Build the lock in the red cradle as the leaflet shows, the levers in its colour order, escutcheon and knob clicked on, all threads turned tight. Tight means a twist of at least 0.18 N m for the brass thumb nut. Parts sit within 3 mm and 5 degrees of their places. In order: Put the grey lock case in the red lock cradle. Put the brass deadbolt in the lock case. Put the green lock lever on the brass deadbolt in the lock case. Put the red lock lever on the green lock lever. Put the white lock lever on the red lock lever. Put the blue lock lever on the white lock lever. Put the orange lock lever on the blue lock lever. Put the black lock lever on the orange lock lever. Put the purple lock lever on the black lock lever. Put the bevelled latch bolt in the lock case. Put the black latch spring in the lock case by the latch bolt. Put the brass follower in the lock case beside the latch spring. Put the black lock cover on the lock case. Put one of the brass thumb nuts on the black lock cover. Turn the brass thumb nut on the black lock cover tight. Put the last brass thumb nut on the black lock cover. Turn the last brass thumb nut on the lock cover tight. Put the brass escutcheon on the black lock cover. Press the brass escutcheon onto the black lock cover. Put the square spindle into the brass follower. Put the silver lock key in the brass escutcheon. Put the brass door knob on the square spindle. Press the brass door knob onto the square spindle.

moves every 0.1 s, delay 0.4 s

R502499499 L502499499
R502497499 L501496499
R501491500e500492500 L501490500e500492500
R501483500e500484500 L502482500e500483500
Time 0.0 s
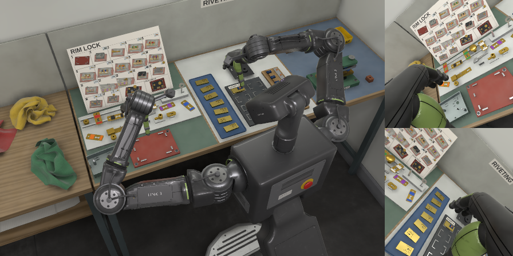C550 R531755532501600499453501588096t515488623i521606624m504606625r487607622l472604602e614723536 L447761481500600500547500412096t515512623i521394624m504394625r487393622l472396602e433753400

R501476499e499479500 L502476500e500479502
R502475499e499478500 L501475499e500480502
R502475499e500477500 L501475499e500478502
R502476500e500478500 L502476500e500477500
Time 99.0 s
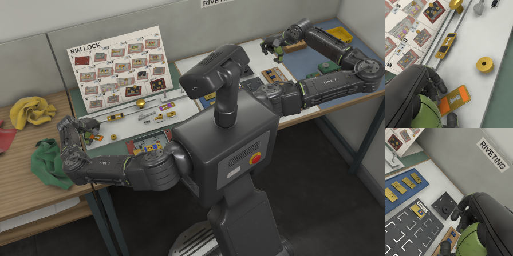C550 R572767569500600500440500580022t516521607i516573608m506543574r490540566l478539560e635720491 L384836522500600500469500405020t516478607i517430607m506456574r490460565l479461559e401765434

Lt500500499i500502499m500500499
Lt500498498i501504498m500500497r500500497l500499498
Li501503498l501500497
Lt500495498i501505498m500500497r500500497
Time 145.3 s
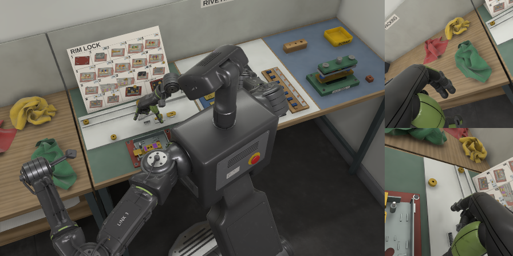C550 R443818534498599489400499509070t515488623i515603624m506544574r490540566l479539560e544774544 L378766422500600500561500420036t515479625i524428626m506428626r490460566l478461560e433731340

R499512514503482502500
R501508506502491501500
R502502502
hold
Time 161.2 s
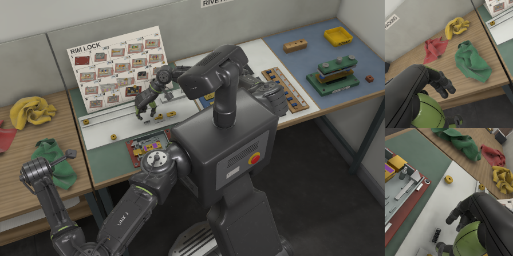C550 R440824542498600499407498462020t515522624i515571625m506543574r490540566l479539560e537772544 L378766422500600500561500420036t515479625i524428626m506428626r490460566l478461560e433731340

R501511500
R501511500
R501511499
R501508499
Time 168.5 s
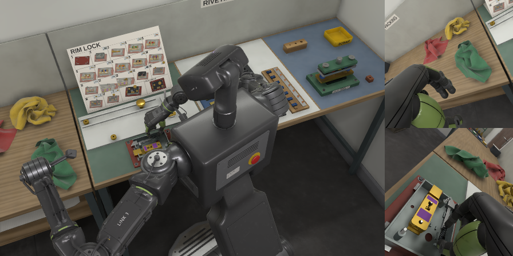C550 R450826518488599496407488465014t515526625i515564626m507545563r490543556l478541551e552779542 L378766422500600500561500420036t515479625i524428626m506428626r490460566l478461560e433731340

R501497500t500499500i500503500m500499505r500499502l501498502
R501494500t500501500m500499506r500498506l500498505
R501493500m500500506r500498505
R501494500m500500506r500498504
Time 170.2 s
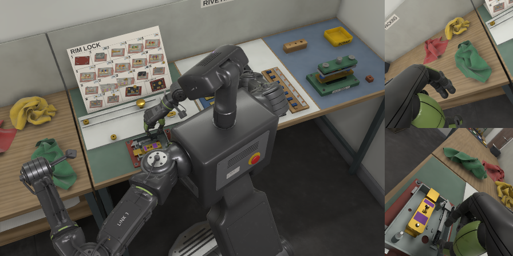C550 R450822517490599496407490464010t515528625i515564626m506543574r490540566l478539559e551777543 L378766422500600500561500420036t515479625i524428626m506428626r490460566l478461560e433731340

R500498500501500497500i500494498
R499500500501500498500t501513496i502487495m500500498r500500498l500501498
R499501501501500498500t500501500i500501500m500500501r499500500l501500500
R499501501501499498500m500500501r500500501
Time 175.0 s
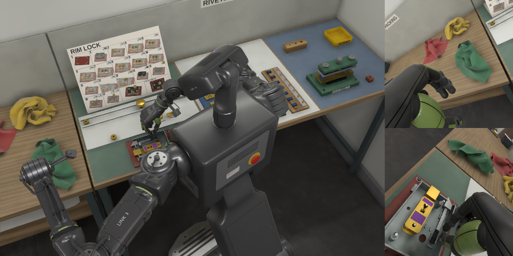C550 R449821518500600500407500463000t515538624i516556626m506544575r490540566l478539559e545775544 L378766422500600500561500420036t515479625i524428626m506428626r490460566l478461560e433731340

R501511500
R501510500
R501508500
R501505500
hold
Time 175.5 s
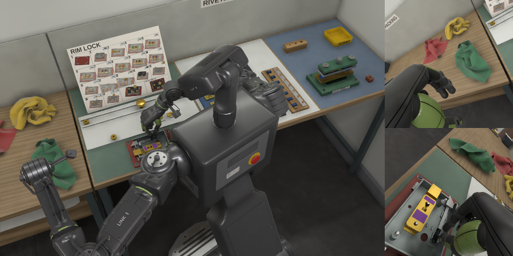C550 R449824518500600500407500463000t515538624i516556626m506544575r490540566l478539559e545776543 L378766422500600500561500420036t515479625i524428626m506428626r490460566l478461560e433731340

R502500500
R503499500
R503499501
R503499501
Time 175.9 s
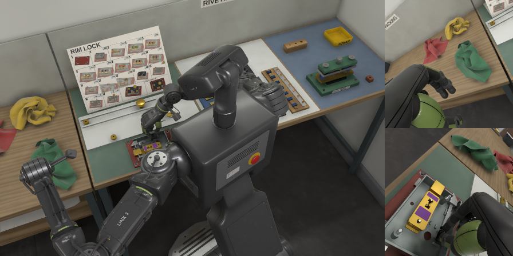C550 R449827518500600500407500463000t515538624i516556626m506544575r490540566l478539559e545777542 L378766422500600500561500420036t515479625i524428626m506428626r490460566l478461560e433731340

Re500496502
R503499500
hold
R502499500499499500500
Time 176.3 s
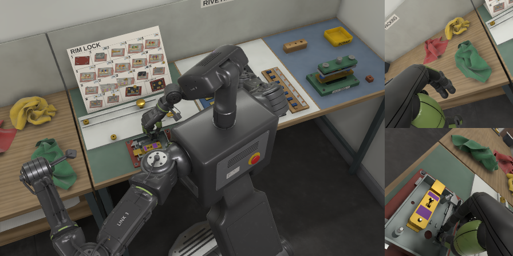C550 R450827518500600500407500463000t515538624i516556626m506544575r490540566l478539559e546777542 L378766422500600500561500420036t515479625i524428626m506428626r490460566l478461560e433731340

R502497500
R501492500500500500500
R501486500
R501483500
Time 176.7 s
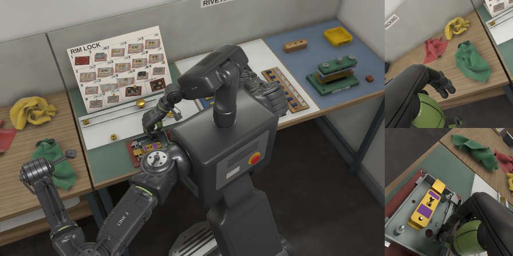C550 R450827518500600500407500463000t515538624i516556626m506544575r490540566l478539559e546776543 L378766422500600500561500420036t515479625i524428626m506428626r490460566l478461560e433731340

R502484500
R501489500
hold
R501499499
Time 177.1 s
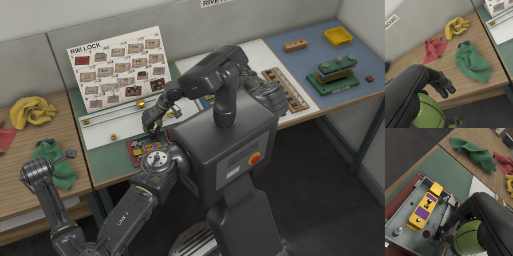C550 R450822518500600500407500463000t515538624i516556626m506544575r490540566l478539559e546775544 L378766422500600500561500420036t515479625i524428626m506428626r490460566l478461560e433731340

hold
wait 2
R499497499
R498495498
R498500499501500501500
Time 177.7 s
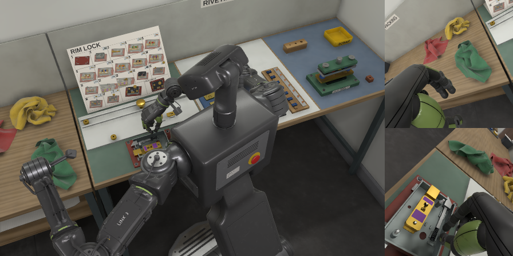C550 R450820518500600500407500463000t515538624i516556626m506544575r490540566l478539559e546774545 L378766422500600500561500420036t515479625i524428626m506428626r490460566l478461560e433731340

R500506500
R501505500
hold
hold
R502504500
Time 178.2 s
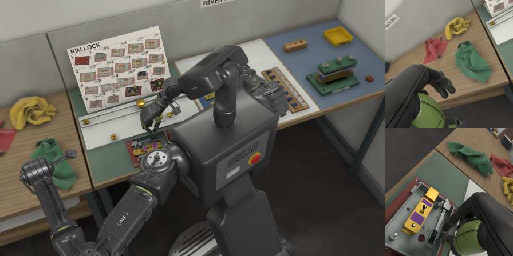C550 R449819518500600500407500463000t515538624i516556626m506544575r490540566l478539559e545774544 L378766422500600500561500420036t515479625i524428626m506428626r490460566l478461560e433731340

R502509500
R501511500
R501509499
R501507499
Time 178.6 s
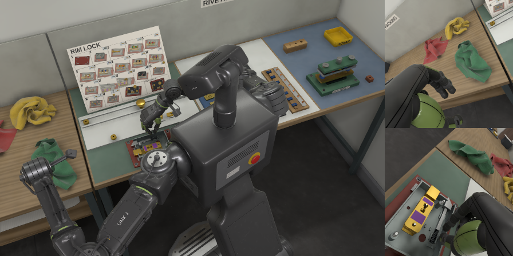C550 R449821518499600500407500463000t515538624i516556626m506544575r490540566l478539559e545775544 L378766422500600500561500420036t515479625i524428626m506428626r490460566l478461560e433731340

R501505500
R502503500
R502500500
R503499501
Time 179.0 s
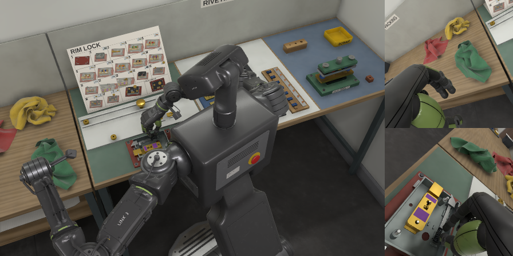C550 R449826518500600500407500463000t515538624i516556626m506544575r490540566l478539559e545776543 L378766422500600500561500420036t515479625i524428626m506428626r490460566l478461560e433731340

hold
hold
R502499500
R503499500
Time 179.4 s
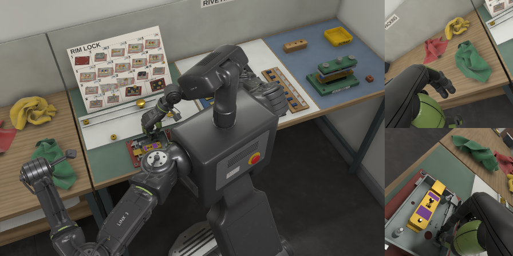C550 R449827518500600500407500463000t515538624i516556626m506544575r490540566l478539559e546777543 L378766422500600500561500420036t515479625i524428626m506428626r490460566l478461560e433731340

hold
R502499500
R502498500
R502492500
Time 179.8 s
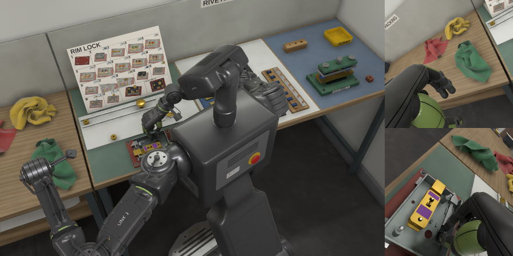C550 R450827518499600500407500463000t515538624i516556626m506544575r490540566l478539559e546777543 L378766422500600500561500420036t515479625i524428626m506428626r490460566l478461560e433731340

R501485500
R501483500
R501484500
R501490500
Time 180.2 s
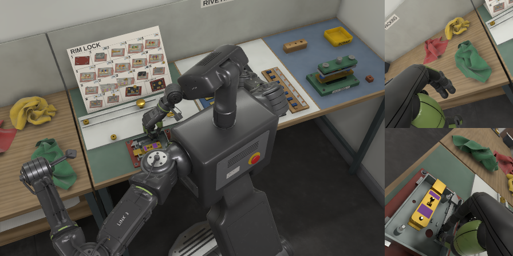C550 R450827518500600500407500463000t515538624i516556626m506544575r490540566l478539559e546777543 L378766422500600500561500420036t515479625i524428626m506428626r490460566l478461560e433731340

hold
hold
R497496498500506500500
R492494496500514500500
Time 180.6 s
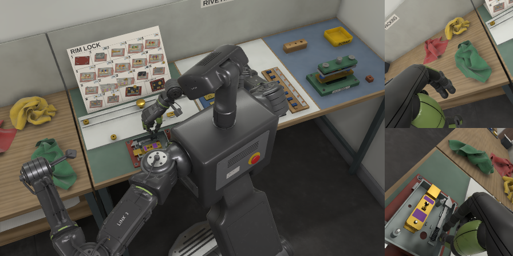C550 R450820519499600500407500463000t515538624i516556626m506544575r490540566l478539559e546774544 L378766422500600500561500420036t515479625i524428626m506428626r490460566l478461560e433731340

R487495494500521500500
R484498493500526500500
R482498492500529501500
R483498493500530501500
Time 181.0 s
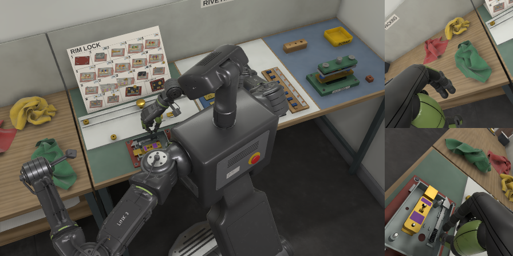C550 R448819518500600500404500472000t515538624i516556626m506544575r490540566l478539559e545775544 L378766422500600500561500420036t515479625i524428626m506428626r490460566l478461560e433731340

R484498493500531500500
R485499493500531500500e470510481
R484499493500530501500
R484499494500530501500
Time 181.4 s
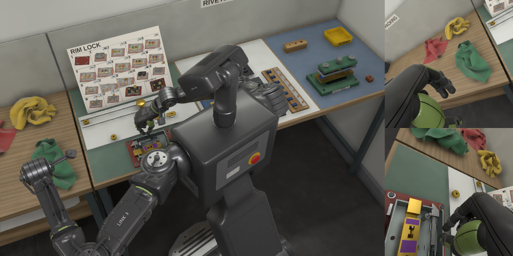C550 R440819514500600500401500514000t515538624i516556626m506544575r490540566l478539559e536781538 L377766422500600500561500420036t515479625i524428626m506428626r490460566l478461560e433731340

R484499494500530500500
R484500493500530500500e463496476
R483501492500530500500e461483482
R483501493500528500500e461477485
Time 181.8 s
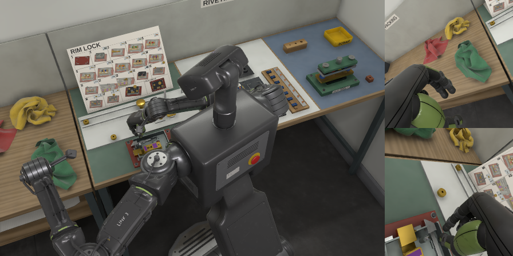C550 R433819511500600499418500557000t515538624i516556626m506544575r490540566l478539559e524785528 L378766422500600500561500420036t515479625i524428626m506428626r490460566l478461560e433731340

R487504495500522500500e469480486
R492507497501515500500e480487489
Re490493494
R501500500500502500500
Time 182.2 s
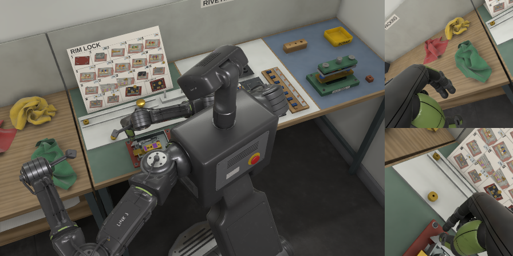C550 R425819508500600499451501587000t515538624i516556626m506544575r490540566l478539559e508779519 L377766422500600500561500420036t515479625i524428626m506428626r490460566l478461560e433731340

hold
hold
hold
R501499499
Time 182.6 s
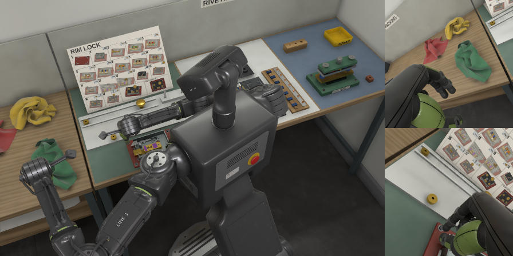C550 R423821507500600500463500593000t515538624i516556626m506544575r490540566l478539559e503776516 L378766422500600500561500420036t515479625i524428626m506428626r490460566l478461560e433731340

R501499499
R501500499
hold
R501499499
hold
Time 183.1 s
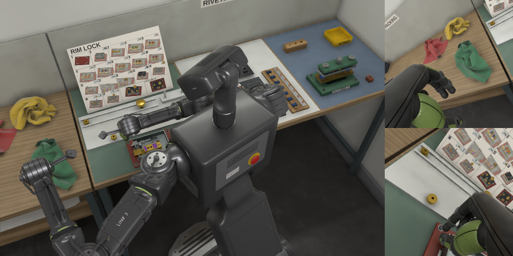C550 R423821507501600500463500593000t515538624i516556626m506544575r490540566l478539559e503776516 L377766422500600500561500420036t515479625i524428626m506428626r490460566l478461560e433731340

hold
R502507501500500501500e500498502
R503516501e500497504
R503519501e499496503
R503517501e499496502
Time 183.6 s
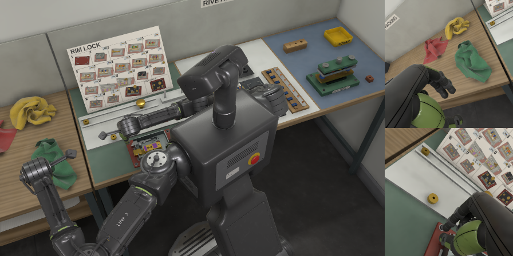C550 R423822507501600500463500593000t515538624i516556626m506544575r490540566l478539559e503776516 L378766422500600500561500420036t515479625i524428626m506428626r490460566l478461560e433731340

R503510501e500498501
R504503501
R504499501
R505499501
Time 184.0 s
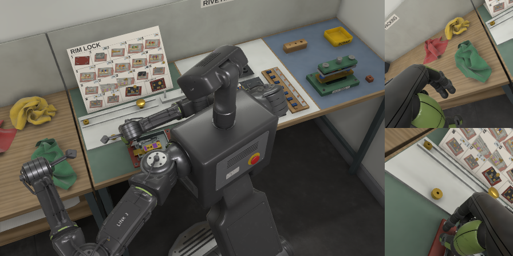C550 R423829507500600500463500593000t515538624i516556626m506544575r490540566l478539559e503775517 L378766422500600500561500420036t515479625i524428626m506428626r490460566l478461560e433731340

R505499501
R504499501
hold
hold
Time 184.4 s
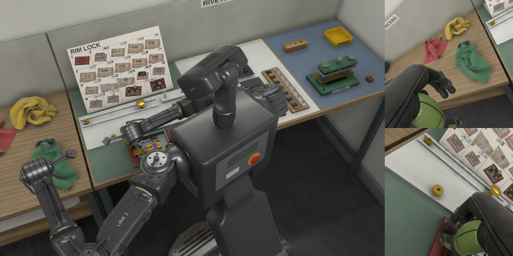C550 R424830508500600500463500593000t515538624i516556626m506544575r490540566l478539559e503775518 L378766422500600500561500420036t515479625i524428626m506428626r490460566l478461560e433731340

R500498499
R498497498
R498490498
R500483499
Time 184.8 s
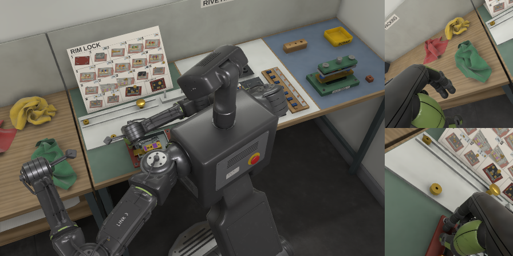C550 R425831508500600500463500593000t515538624i516556626m506544575r490540566l478539559e504775519 L378766422500600500561500420036t515479625i524428626m506428626r490460566l478461560e433731340

R501480500
R502481501
R502488500
hold
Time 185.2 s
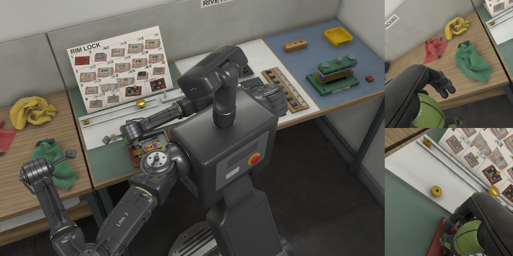C550 R424827507500600500463500593000t515538624i516556626m506544575r490540566l478539559e503774519 L377766422500600500561500420036t515479625i524428626m506428626r490460566l478461560e433731340

hold
hold
R507496507500496500500t500488500i499512499
R514493516500491500500t500485500i499515499e517495522
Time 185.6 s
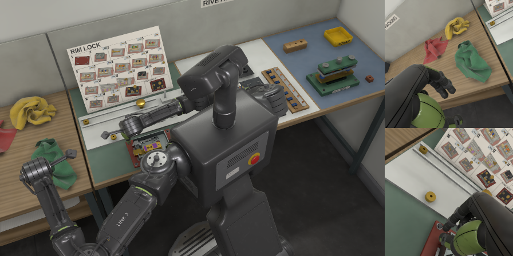C550 R424822508500600500463500593000t515538624i516556626m506544575r490540566l478539559e503772520 L378766422500600500561500420036t515479625i524428626m506428626r490460566l478461560e433731340

R522494527501484501500i499514500e531493535
R528496533501478501500e543493540
R532498537500475500500e551491540
R532498537500473500500e554488536
R531499537500473500500e555486530
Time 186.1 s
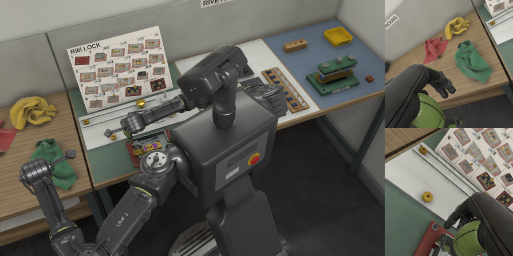C550 R427821511500600500457500590009t515529624i516564625m506544575r490540566l478539559e507771525 L377766422500600500561500420036t515479625i524428626m506428626r490460566l478461560e433731340

R531499537501473501500e554483524
R531499537500474501500
R530500535500477500500
R523502527500483501500
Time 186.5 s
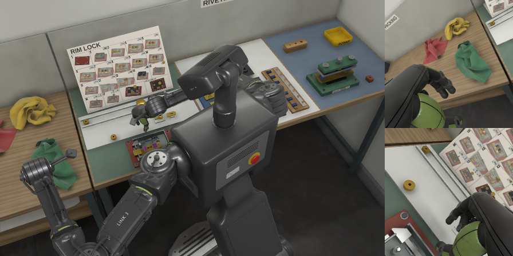C550 R439820527499600501428499569020t515523624i515571626m506544575r490540566l478539559e528767543 L378766422500600500561500420036t515479625i524428626m506428626r490460566l478461560e433731340

R514503518500490501500
R507502508500495500500
R503500502
hold
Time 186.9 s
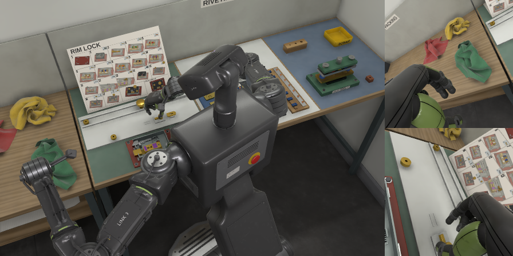C550 R452820543498600501407498537020t515523624i515571626m506544575r490540566l478539559e550760552 L378766422500600500561500420036t515479625i524428626m506428626r490460566l478461560e433731340

hold
hold
hold
R501500500
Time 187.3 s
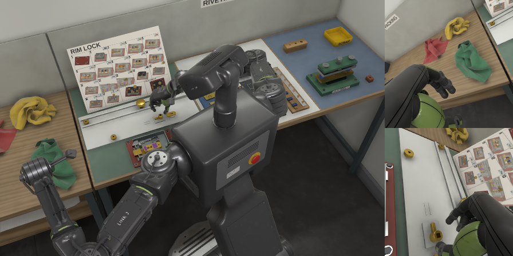C550 R455821548497600500404497527020t515523624i515571626m506544575r490540566l478539559e555758553 L377766422500600500561500420036t515479625i524428626m506428626r490460566l478461560e433731340

R502500500
hold
hold
R501499500
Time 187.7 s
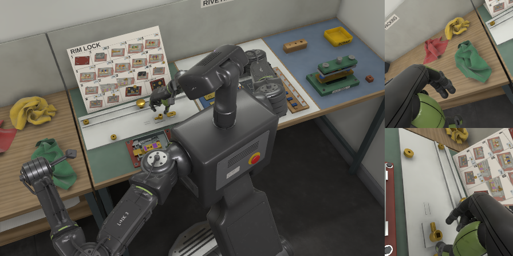C550 R455821548497600501404497527020t515523624i515571626m506544575r490540566l478539559e555758553 L378766422500600500561500420036t515479625i524428626m506428626r490460566l478461560e433731340

hold
R501502500
R501506500
R501509500500500499500
R501510500
R501509500
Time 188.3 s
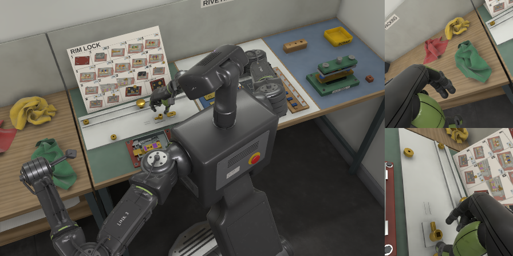C550 R455822549497600501404497527020t515523624i515571626m506544575r490540566l478539559e555758553 L378766422500600500561500420036t515479625i524428626m506428626r490460566l478461560e433731340

R501508499
R501506500500501500500t500505500i500494500
hold
Ri500494500
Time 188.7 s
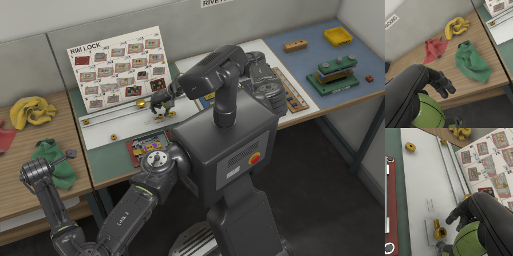C550 R455826549498600500404498528020t515523624i515571626m506544575r490540566l478539559e554760552 L378766422500600500561500420036t515479625i524428626m506428626r490460566l478461560e433731340

Rt500504500i500494500
Ri500494500
Rt499503500i500494499
Rt499504500i500493499
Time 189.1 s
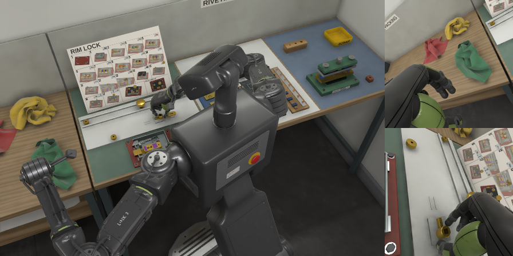C550 R455828549499600500404499528013t515527624i516566626m506543575r490540566l478539559e553761551 L378766422500600500561500420036t515479625i524428626m506428626r490460566l478461560e433731340

Rt500502500i501495499
Rt501509498i502489497m500500498r500500498l501500499
Rt502516495i503483494m500500497r500500497l501500497
R502498499t502518494i503481493
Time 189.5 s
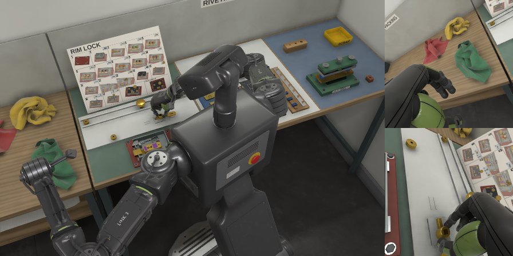C550 R455828549498600500404498528008t515529624i515561626m506543575r490540566l478539559e553761551 L378766422500600500561500420036t515479625i524428626m506428626r490460566l478461560e433731340

R502494499500499500500t502519494i503480493m500500497r500500497
R501492499t501513496i502486495m500500497r500500497l501500498
R501491500t502510497i502489496m500500497l501501498
R501491500t501508498i501492498m500500497r500500497l500500498
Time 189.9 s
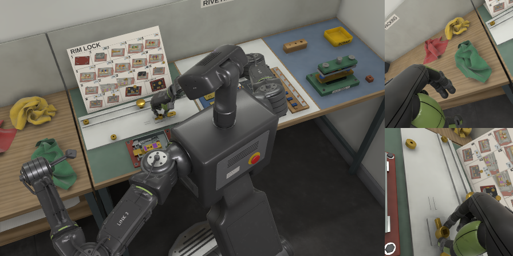C550 R455828549499600500404498528006t515531624i516560626m506544572r490540564l479539558e553761551 L378766422500600500561500420036t515479625i524428626m506428626r490460566l478461560e433731340

R501491500m500500497l500500498e500492503
R501493499m500500497r500501497l500500498
Rm500500497l500501498
R501498500
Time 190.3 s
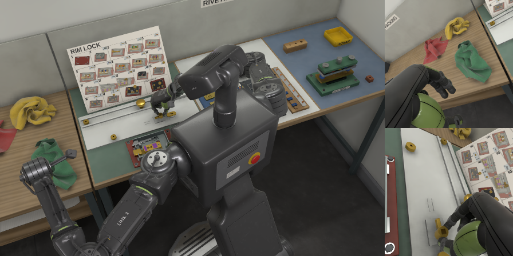C550 R455825549499600500404499528006t515531624i516559625m506544569r490540561l479540555e554760552 L378766422500600500561500420036t515479625i524428626m506428626r490460566l478461560e433731340

Rm500500497r499501498l500501499
hold
hold
R501492494499500501500m500501499r500502499l500501499
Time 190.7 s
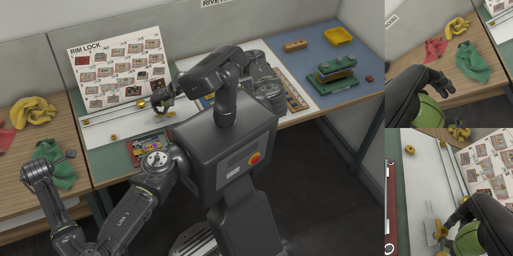C550 R455823548499600500404499527006t515531624i516559626m506544565r490541558l479541552e554758553 L378766422500600500561500420036t515479625i524428626m506428626r490460566l478461560e433731340

R501486486497500501500
R500487472496499502500
R500492460494499503500
R500496454493498504500
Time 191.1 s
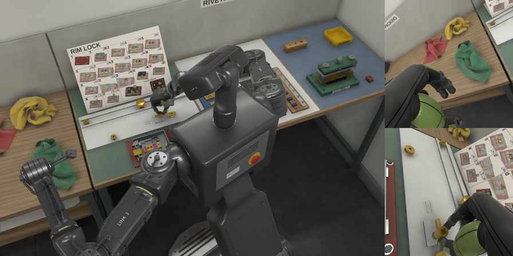C550 R455822548498600500404498527006t515531624i516559626m506544563r490542556l478541552e554758553 L378766422500600500561500420036t515479625i524428626m506428626r490460566l478461560e433731340

R499498453493498504500
R499499457494499503500
R500500464495499502500t501509498
R500503478496499501500
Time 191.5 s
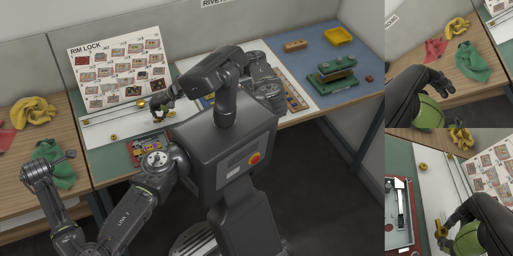C550 R455819534495600493404497527006t515531624i516559626m506545563r490543556l478542551e554759552 L378766422500600500561500420036t515479625i524428626m506428626r490460566l478461560e433731340

R501504490
Re499499500
R501500500
hold
